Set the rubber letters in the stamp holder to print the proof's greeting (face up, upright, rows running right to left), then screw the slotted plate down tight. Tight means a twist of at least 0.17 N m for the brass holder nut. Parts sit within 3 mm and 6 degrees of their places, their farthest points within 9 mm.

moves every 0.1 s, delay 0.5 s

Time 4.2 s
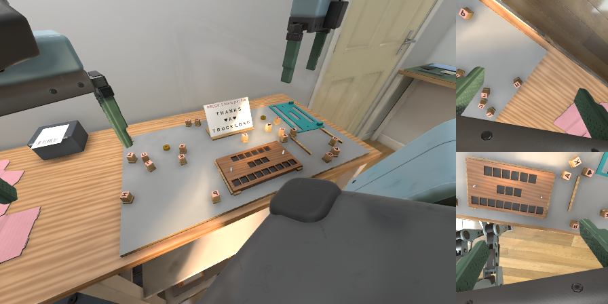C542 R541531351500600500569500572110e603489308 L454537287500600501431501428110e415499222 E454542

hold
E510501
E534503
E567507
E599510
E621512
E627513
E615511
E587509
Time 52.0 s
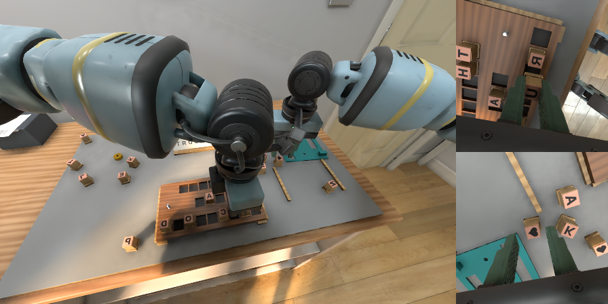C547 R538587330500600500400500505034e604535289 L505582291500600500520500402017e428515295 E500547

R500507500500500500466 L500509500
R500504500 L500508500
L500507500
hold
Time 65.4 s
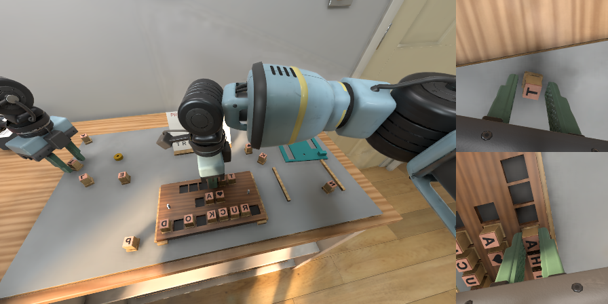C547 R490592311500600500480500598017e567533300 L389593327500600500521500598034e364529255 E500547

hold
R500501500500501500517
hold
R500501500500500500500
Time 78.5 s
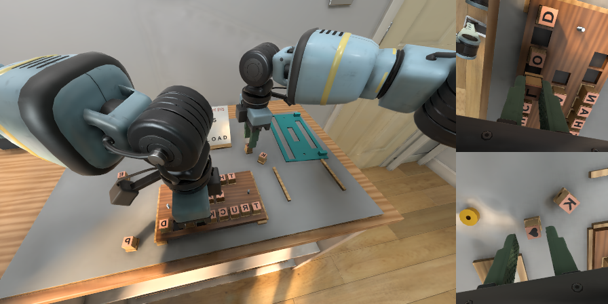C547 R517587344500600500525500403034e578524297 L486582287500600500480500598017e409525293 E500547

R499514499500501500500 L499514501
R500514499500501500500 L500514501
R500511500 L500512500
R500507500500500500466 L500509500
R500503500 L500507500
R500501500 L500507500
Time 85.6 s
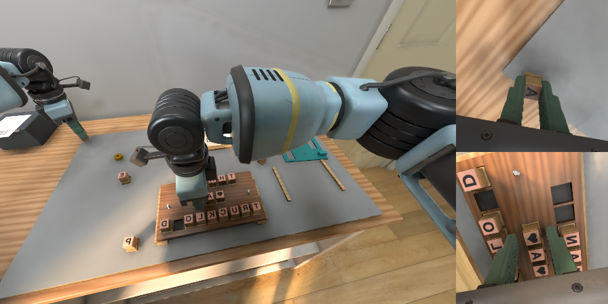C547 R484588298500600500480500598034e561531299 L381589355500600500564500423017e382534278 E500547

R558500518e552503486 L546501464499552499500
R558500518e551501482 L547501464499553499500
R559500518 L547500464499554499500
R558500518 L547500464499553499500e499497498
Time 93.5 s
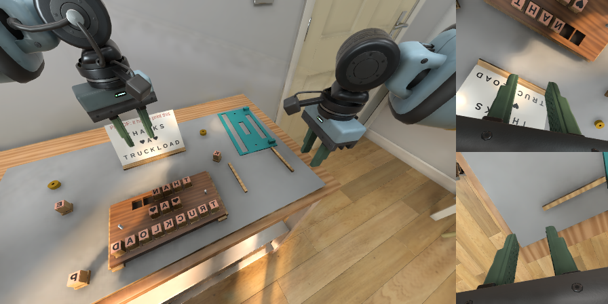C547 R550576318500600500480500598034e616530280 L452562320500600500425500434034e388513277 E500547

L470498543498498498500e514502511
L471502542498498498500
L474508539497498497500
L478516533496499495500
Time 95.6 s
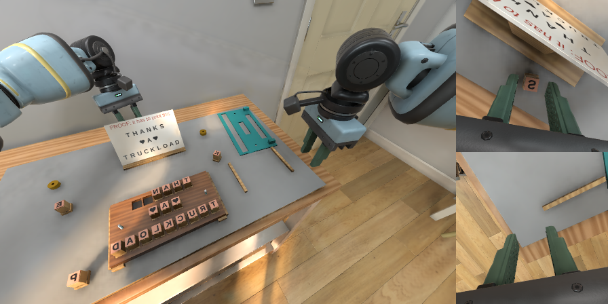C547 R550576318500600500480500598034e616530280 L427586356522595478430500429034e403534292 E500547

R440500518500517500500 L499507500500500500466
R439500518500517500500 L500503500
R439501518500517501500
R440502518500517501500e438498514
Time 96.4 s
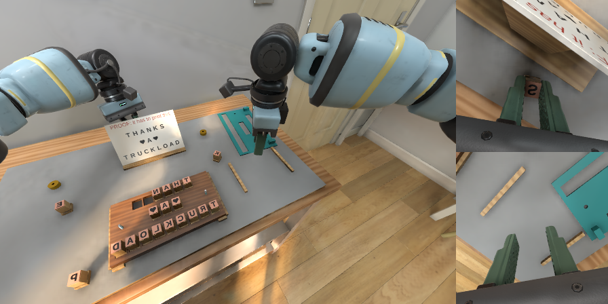C547 R517577328501600499513501599034e589527295 L427592356522595479431500427018e402537291 E500547

R495518503501501501500 L498488503
R500510500 L498476504502500501500
L498467503503500503500
R500500500500500500500 L497458503505500505500
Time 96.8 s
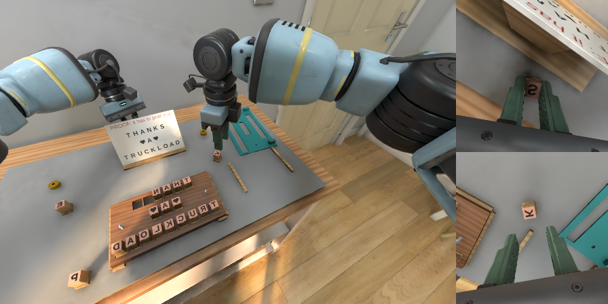C547 R495581335501600500535500594034e564528299 L427593356522595479431500428017e402537292 E500547

L497454503507500507500
L499452500507501507500e497469493
L502453495505502506500e499469492
L508460483502504503500e491475487
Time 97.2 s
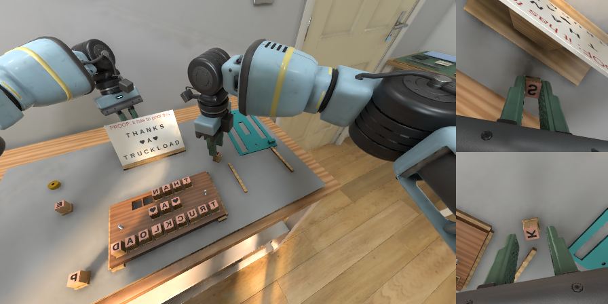C547 R492587336500600500537500593034e560533299 L426585357521596480431500427017e403535292 E500547

L513470470500506501500e481484484
L515482458498508498500e472491480
L517492449497508497500
L518503446495509496500
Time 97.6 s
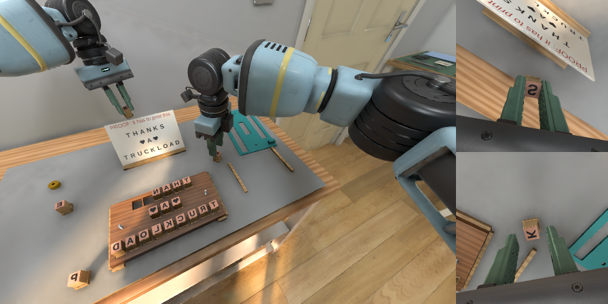C547 R492587336500600500537500593034e560533299 L426566357512599489430500428017e401524289 E500547

L518511445494510496500
L517519446493510496500
L517524449494509496500e480510485
L516529451495509497500
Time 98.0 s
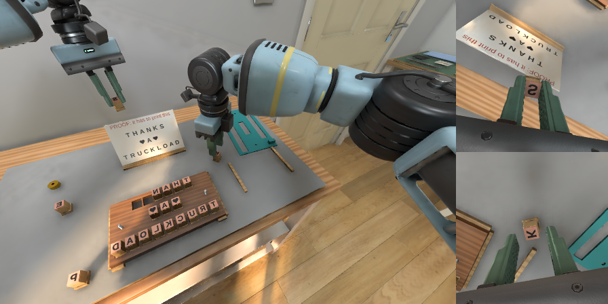C547 R492587336500600500537500593034e560533299 L431554343510599489424500435017e394515283 E500547

L515533454495508497500
L513536459496507497500
L511535466497505498500
L508530476
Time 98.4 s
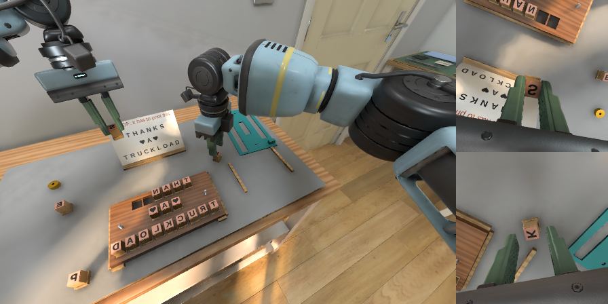C547 R492587336500600500537500593034e560533299 L439560321513597480416500446017e383518275 E500547

L506522485
L503512493
Le501497500
hold
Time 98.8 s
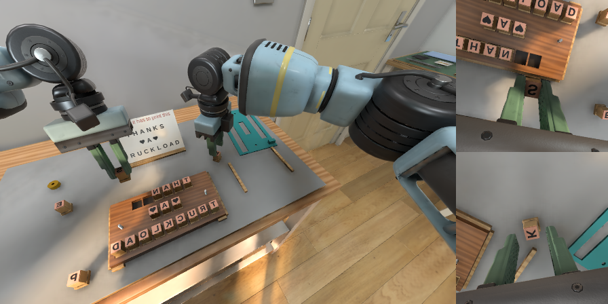C547 R492587336500600500537500593034e560532299 L444574302513595473410500456017e376524270 E500547

L500500500500501500500
hold
hold
R501506499 L499505501
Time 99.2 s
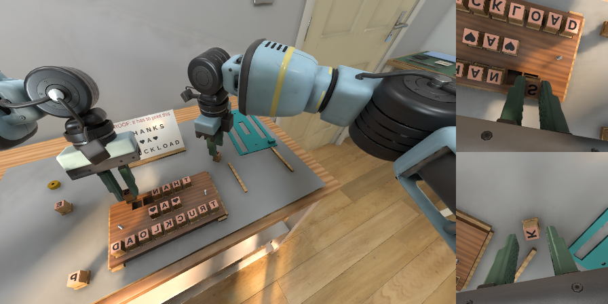C547 R492587336500600500537500593034e560532299 L447582296513595472410500457017e375528269 E500547

R501511499500501500500 L499511501500499500500
R501515499 L499514501
R500514500 L499514500
R500511500 L500512500
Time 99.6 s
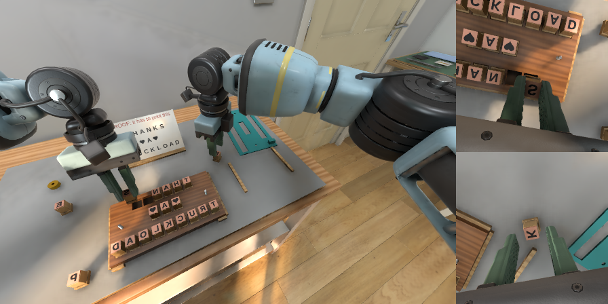C547 R492587336500600500537500593034e560532299 L446582296513595472409500458017e375527269 E500547

R500507500500500500466 L500509500
L500507500
R500501500 L500507500
L500505500
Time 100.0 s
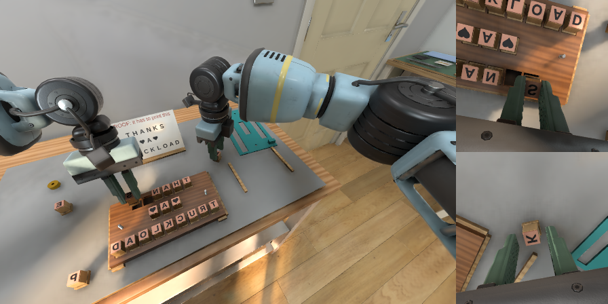C547 R492592335500600500538500593034e561535300 L446586297513595472410500457017e374529269 E500547

hold
hold
hold
hold
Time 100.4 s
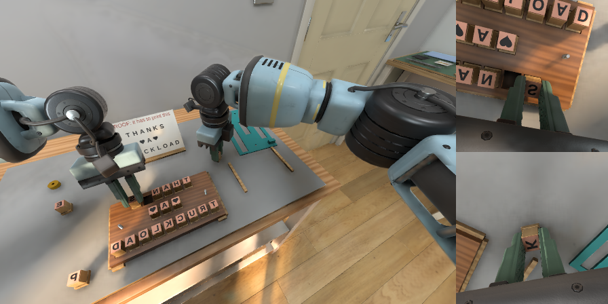C547 R492594335500600500538500593018e561537300 L446590297513595472410500457017e374531270 E500547

L500501500500500500517
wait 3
R500496500 L500495500
R500488500e501491499 L500488501
R500477500e499485499 L500479501
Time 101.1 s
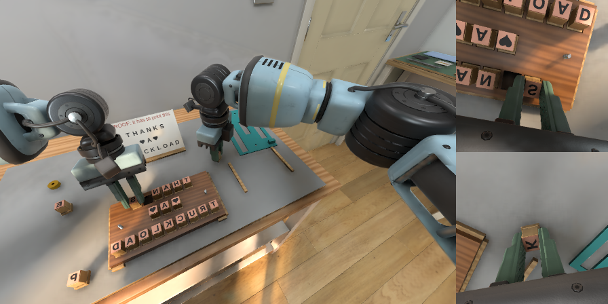C547 R492594335500600500538500593017e561537300 L446591297513595472410500457027e374531270 E500547

R500469500e499481498 L500472500
R500469500 L500474500
R500475499 L500484500
R500484500 L500492500
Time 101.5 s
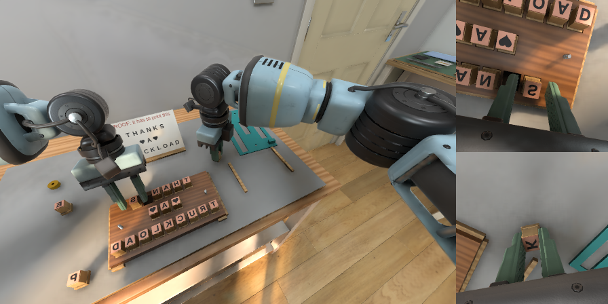C547 R492594335500600500538500593017e561536300 L446590296513595472410500457034e374531270 E500547

R500493500
hold
hold
L500500500 B500500504
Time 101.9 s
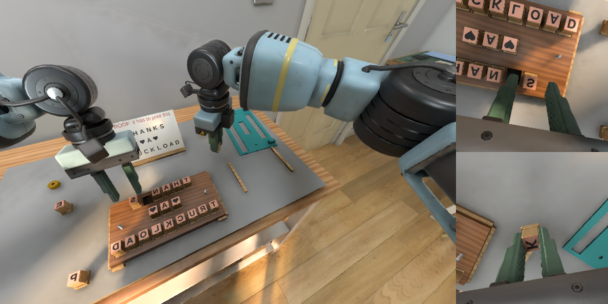C547 R492582335500600500538500593017e560529299 L446580297513595472410500457034e374527269 E500547

B500500517
B500500534
B499500550
B499500560
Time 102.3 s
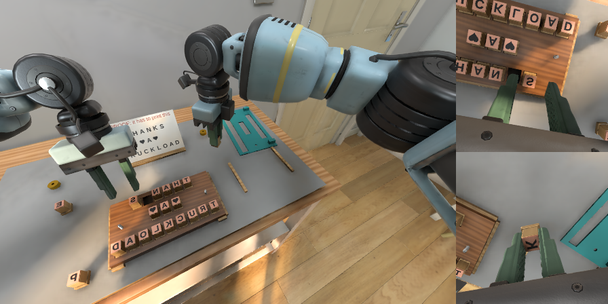C547 R492578335500600500538500593017e560527299 L446578297513595472410500457034e374527269 E500547

B499500566
B500499565
B500499558
B500500546
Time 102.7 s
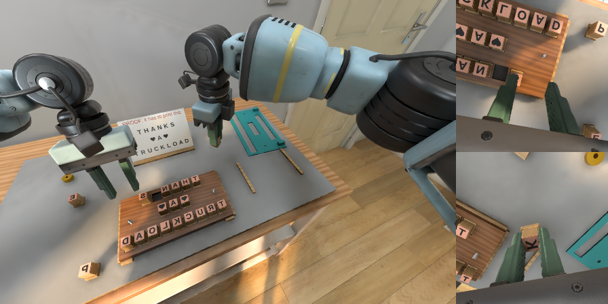C547 R492578335500600500538500593017e562527298 L446578297513595472410500457034e376527271 E500547

B499500531
B499500513
hold
hold
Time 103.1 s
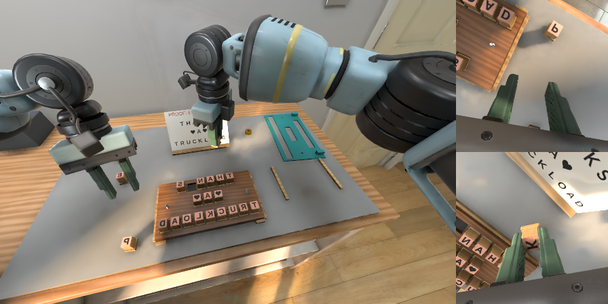C547 R493578335500600500538500593017e562527297 L446578297513595472410500457034e376527272 E500547

hold
hold
hold
hold
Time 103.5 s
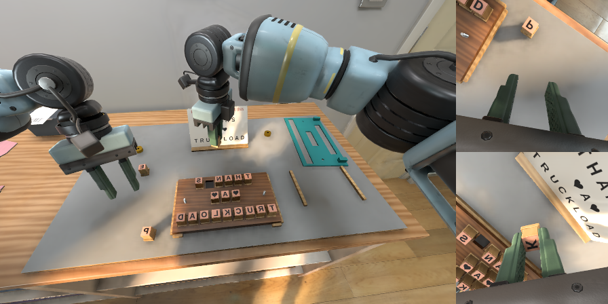C547 R493578335500600500538500593017e560527299 L446578297514595472410500457034e375527269 E500547

hold
R499500496500498500500 L499500504501496500503
R498500490500495500500 L497500510502489501500
R497500478500488500500 L493500523503476503500
R495500467500481500500 L489501536505463505500
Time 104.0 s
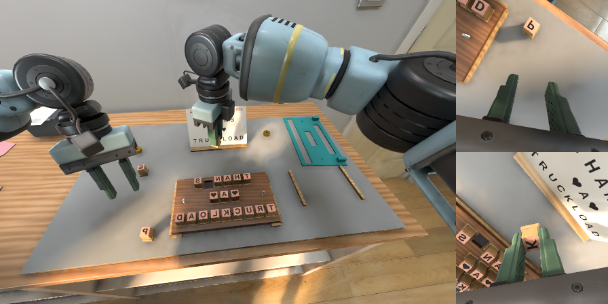C547 R493578335500600500538500593017e560527299 L446578297513595472410500457034e375527269 E500547

R493501459500476500500 L486501545506454507500e500493498
R492503457500475500500 L483501549505449508500e504491502
R494507464499480500500 L482500550504447509500e509491508
R496511476499486500500 L482501550503447510500e514491513
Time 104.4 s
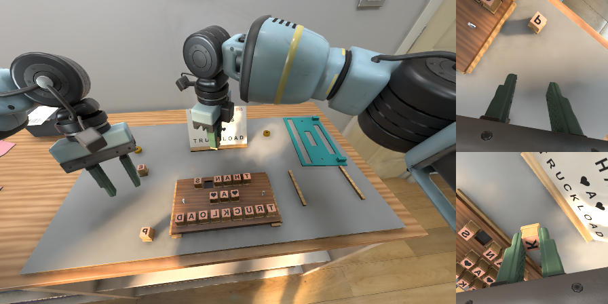C547 R492578332500600500533500594017e561527299 L445578300515596476415500447037e374527268 E500547

R498511488500492500500 L482502549501448511500e520490518
R500510496 L483506545499451510500
R500504500 L486512535499461507500
L490520524499472505500
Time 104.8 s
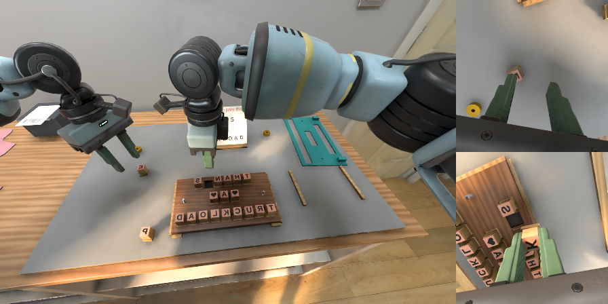C547 R489579315500600501499499600017e564528299 L439578319516598494469499405037e374524268 E500547

L494521512499485503500
L498517504
R500500500 L500510500
L501503500500500500500
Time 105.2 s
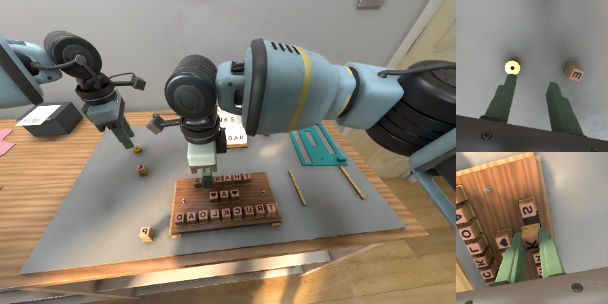C547 R488583310500600500489500599017e564530299 L431580339504600501541499409037e382521275 E500547

hold
hold
R500506500
R499512500500499500500e500502500
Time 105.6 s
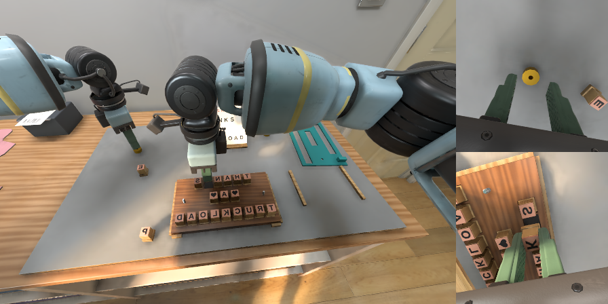C547 R488583310500600500489500599017e564530299 L429587343500600500558500419037e386524280 E500547

R499515500e500503500
R500514500e499507501
R500512500e500508501
R500509500
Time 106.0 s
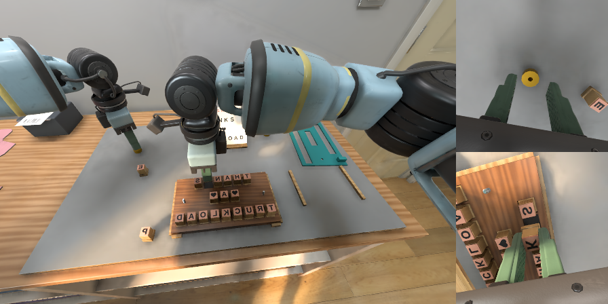C547 R488583310500600500489500599017e564530299 L429588343500600500558500419037e386525280 E500547

R500506500
R500507500
R500504501
hold
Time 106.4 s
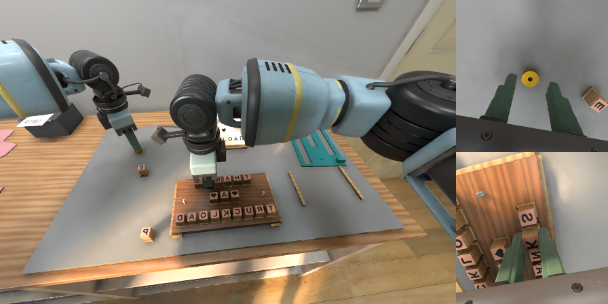C547 R488590310500600500489500599017e564532299 L429588343500600500558500419037e386524280 E500547

hold
R500501500500500500517
hold
hold
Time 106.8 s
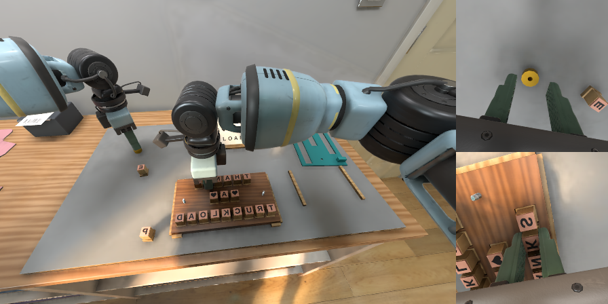C547 R488593311500600500489500599017e564534300 L429588343500600500558500419037e386525280 E500547

hold
R500496500
R500489500
R502483501
R506478501
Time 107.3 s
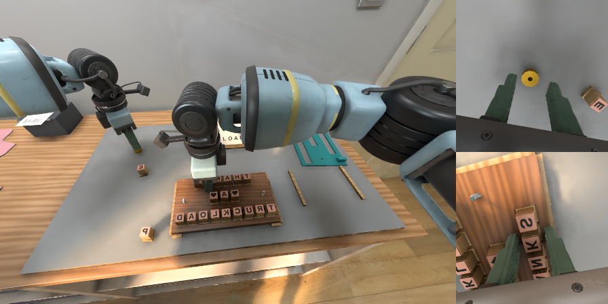C547 R488593310500600500488500599034e564534300 L429588343500600500558500419037e386525280 E500547

R517480504
R533487508500501500500e530492497
R548495511500502500500e545496494
R558498513e551501491
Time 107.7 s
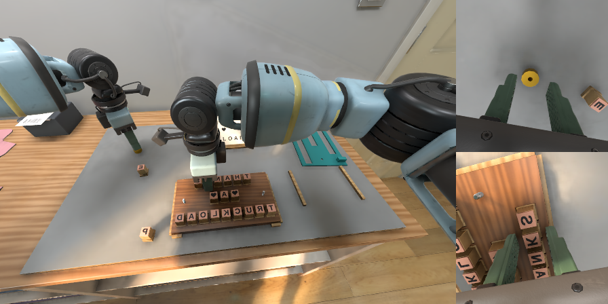C547 R488591310500600500488500599034e564534300 L429588343500600500558500419037e386525280 E500547

R561500514500502500500e552501487 L500500500
R563501514
R563500514500502499500
R563500514499502499500
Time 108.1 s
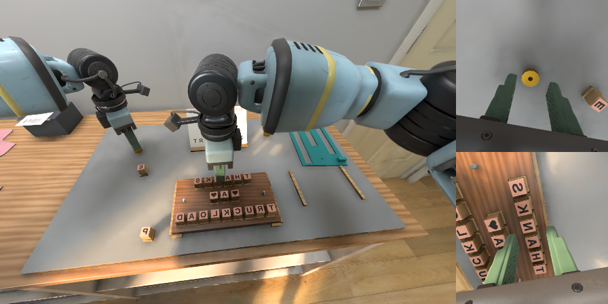C547 R498583313500600500489500599034e572530299 L429588343500600500558500419037e386525280 E500547

R561500514499502500500e542502476
R562500514500502500500e539501474
R562500514500502499500e535503474
R562500514500502499500e530504475
